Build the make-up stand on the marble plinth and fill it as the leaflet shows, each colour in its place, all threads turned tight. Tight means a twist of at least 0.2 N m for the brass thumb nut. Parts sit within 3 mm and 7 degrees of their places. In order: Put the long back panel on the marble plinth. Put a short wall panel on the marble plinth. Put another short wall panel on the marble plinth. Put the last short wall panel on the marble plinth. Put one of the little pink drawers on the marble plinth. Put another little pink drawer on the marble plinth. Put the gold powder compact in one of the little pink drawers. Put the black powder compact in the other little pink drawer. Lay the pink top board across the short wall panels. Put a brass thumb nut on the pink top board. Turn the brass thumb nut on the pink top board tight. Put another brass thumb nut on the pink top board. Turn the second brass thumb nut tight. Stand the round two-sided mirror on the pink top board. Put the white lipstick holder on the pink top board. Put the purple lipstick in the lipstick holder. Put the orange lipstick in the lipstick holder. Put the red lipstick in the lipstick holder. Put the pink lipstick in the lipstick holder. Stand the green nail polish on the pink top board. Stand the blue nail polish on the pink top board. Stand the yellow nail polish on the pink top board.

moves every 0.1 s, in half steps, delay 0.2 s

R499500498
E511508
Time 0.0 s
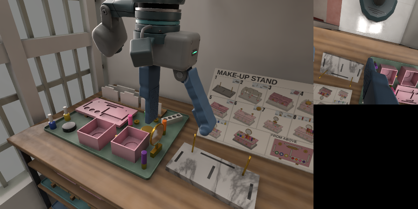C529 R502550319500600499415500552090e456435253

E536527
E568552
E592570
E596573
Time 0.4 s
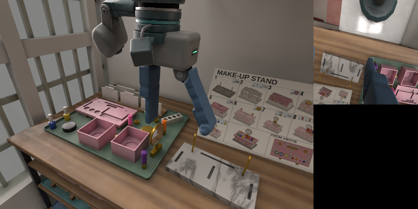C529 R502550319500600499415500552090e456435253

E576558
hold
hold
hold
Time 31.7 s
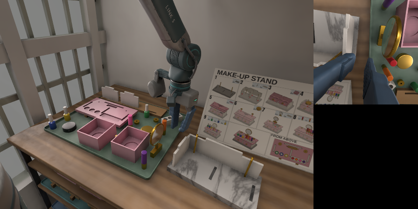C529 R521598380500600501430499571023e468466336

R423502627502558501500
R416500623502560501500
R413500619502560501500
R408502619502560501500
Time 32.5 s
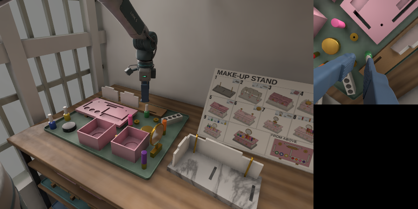C529 R490598431501600500504500600023e449481363

R437500578502542501500
R459502551503528501500
R481500521503514501500
hold
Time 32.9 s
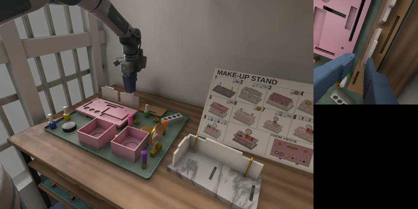C529 R473598452501600499540500592023e440492373

R499500498
R501502497500500500500
hold
hold
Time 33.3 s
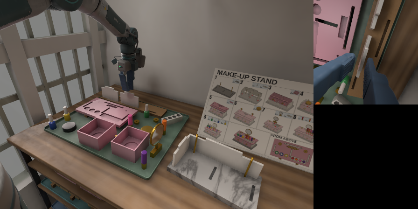C529 R471598455500600500546500589023e439494374

R499504498
R499512498
R499526498498500501500
R499536498
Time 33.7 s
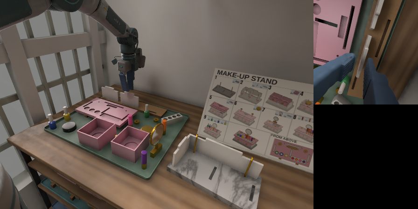C529 R471598455500600500546500589023e439495374

R498542496
R498540496
R498530496
R498522496
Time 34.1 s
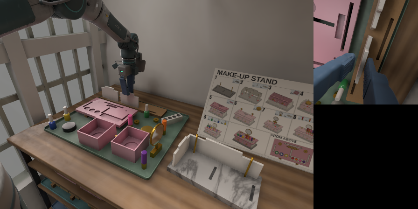C529 R471605455500600499546501589023e439499375

hold
hold
hold
R501500497500500500477
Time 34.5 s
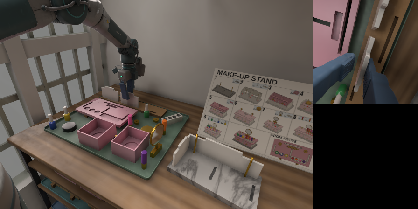C529 R470609454500600499546501589023e440502376

hold
hold
hold
R499500498
